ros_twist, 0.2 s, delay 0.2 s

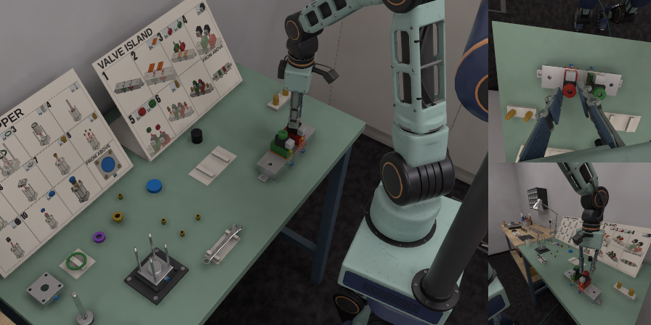R 371 -223 120, 0 0 -100, -24 97 0, 32. Base. Camera 8 765 1115, 31 -59 -75, -89 -46 0

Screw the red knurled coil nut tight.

twist: {linear: {x: -0.001, y: 0.002, z: 0.007}, angular: {x: 0.00, y: 0.00, z: 2.08}}
gripper: {position: 0.032}
cmd_vel: {linear: {x: 0.000, y: 0.000}, angular: {z: 0.00}}
